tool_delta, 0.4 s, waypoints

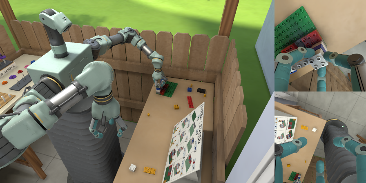R -122 533 435, 0 100 0, -88 0 47, 60, tips 0 -38 146, 33 19 147, -33 19 146. L 124 930 1189, 5 100 5, -44 7 -90, 25, tips 0 16 143, 21 -9 145, -21 -8 145. Base. Camera 1014, -3 64 77, 100 5 0

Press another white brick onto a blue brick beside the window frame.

R500500500500500500501t500501500i501499500m500500500 L500500509500500500485t500495498i479504491m520505491 B500500500
